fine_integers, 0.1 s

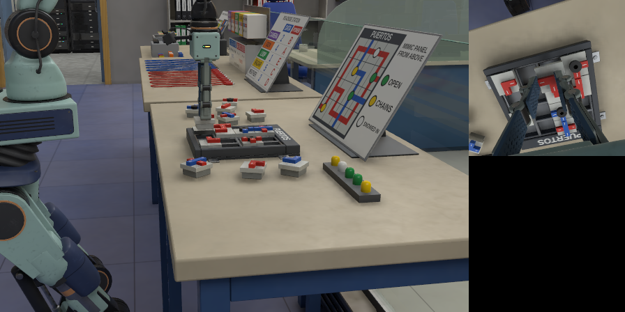R 395 -113 942, -1 0 -100, 26 97 0, 28. Base. Camera -114 -1401 1217, 40 88 -27, 91 -42 0
39520,-11299,94176,-4084,-31049,-46,2781,0,0,0

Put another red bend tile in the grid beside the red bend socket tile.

39568,-11386,93476,-4087,-31050,-47,1692,4,-1,0
